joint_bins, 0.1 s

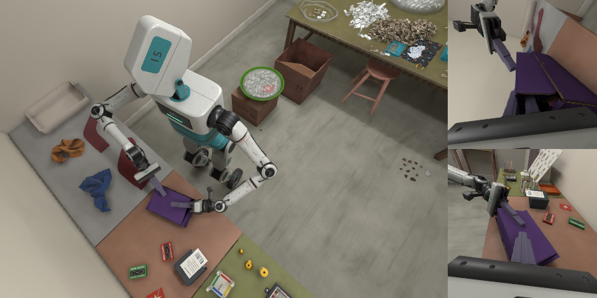R joints 75 34 -95 111 -122 31 18, 454 78 142, 28 74 -61, 94 -35 0, 0. L joints 2 51 -27 99 -39 37 -171, 467 147 106, 47 -87 -13, -37 -6 -93, 12. Torso joints 377. Base. Camera 473 574 1280, -32 -29 -90, -55 83 -7

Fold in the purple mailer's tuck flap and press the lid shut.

128 128 128 128 128 128 128 0 128 128 128 128 128 128 128 48 128 128 128 128
